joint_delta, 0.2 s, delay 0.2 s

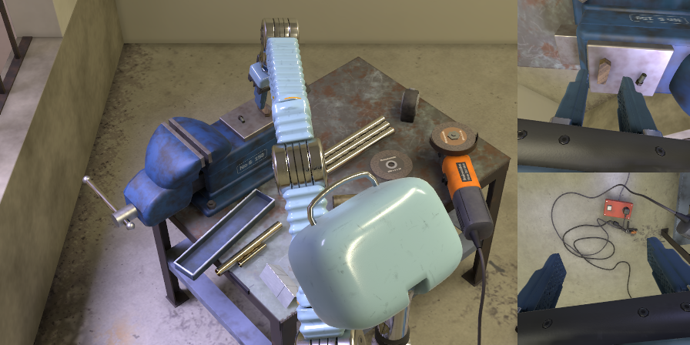R joints -47 32 -9 55 -11 106 37, 451 21 775, 0 0 -100, 0 100 0, 94. L joints 42 26 -13 43 -13 80 26, 386 743 652, 6 29 -96, -98 18 -1, 36. Torso joints 132. Camera -528 -399 1916, 42 56 -72, 76 -65 -6

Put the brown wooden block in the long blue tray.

L512522500474507503497500
